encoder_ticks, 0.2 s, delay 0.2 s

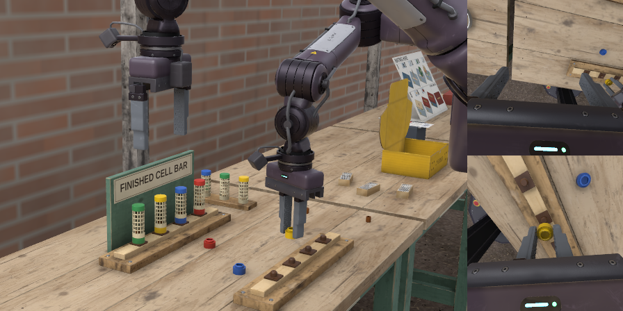R joints 97 10 -110 98 -70 3 115, 414 10 102, 0 0 -100, 89 -45 0, 24. L joints 135 35 -134 86 -79 36 130, 539 281 322, 0 0 -100, 0 -100 0, 110. Torso joints 775. Base. Camera 0 1202 549, 40 -89 -24, -91 -42 2
3148,2162,791,3168,1253,2086,3356,24,3587,2450,520,3023,1152,2460,3524,110,775,0,0,2048

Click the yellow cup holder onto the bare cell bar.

3130,2157,779,3157,1266,2070,3350,1,3586,2449,520,3022,1152,2461,3524,110,775,0,0,2048
